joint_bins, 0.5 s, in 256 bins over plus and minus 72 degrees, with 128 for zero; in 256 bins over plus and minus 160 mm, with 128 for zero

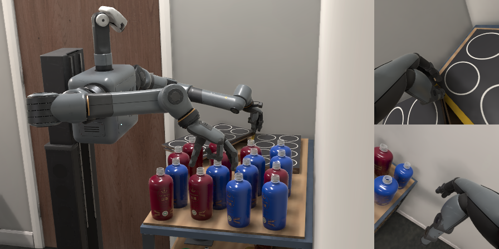R joints -31 101 37 120 84 -57 33, 521 -409 275, 0 0 -100, 100 0 0, 96, tips 17 -13 122, 29 106 123, 6 107 125, -13 40 67. L joints 16 69 -25 90 33 -79 89, 557 572 70, 0 1 -100, -35 -94 -1, 18, tips 18 -30 123, 25 -64 124, 6 -64 125, -13 -40 67. Torso joints 608. Base. Camera 756 -1728 803, -22 93 -29, 98 22 -3

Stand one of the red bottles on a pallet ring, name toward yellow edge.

128 128 128 128 128 128 128 255 128 128 128 128 128 128 128 128 128 128 128 128 117 132 134 138 128 126 134 49 127 129 128 128 128 128 128 128 128 128 128 128 128 128 128 128
